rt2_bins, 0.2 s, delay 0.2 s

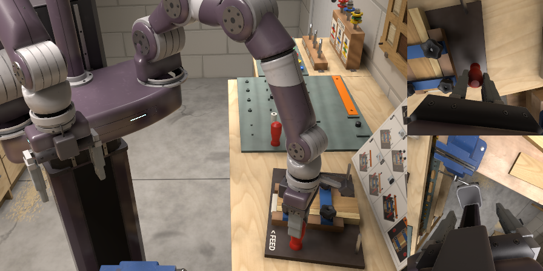R 321 -139 1162, 0 0 -100, 0 -100 0, 94. L 483 280 938, 0 0 -100, 45 -89 0, 31. Base. Camera 957 -245 1630, -72 44 -54, 55 84 -4

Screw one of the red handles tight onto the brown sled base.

0 128 128 128 128 128 128 0 128 128 128 128 128 129 121 128 128 128
